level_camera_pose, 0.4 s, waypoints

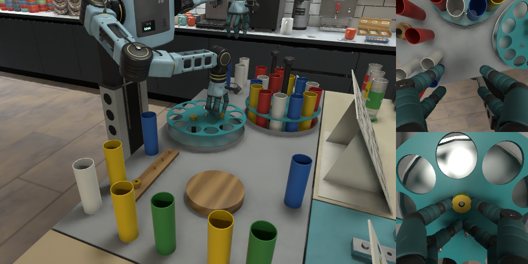R 76 505 1031, 0 100 0, -49 0 -87, 20, tips 18 -18 130, 19 18 130, -19 6 128, -19 -5 128. L 170 262 1322, 0 100 0, -61 0 -79, 50, tips 19 33 131, 19 -33 131, -19 -33 131, -19 33 131. Base. Camera 593, 0 50 87, 100 0 0
R519626508500600500451500413020t500500500i500500500m500500500r500500500 L543566581500600500439500421050t500500500i500500500m500500500r500500500 B500500500

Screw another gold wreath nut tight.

R523626510500600500400500494004t501515494i500477490m500486493r500514492 L543566580500600500439500421050m500500499
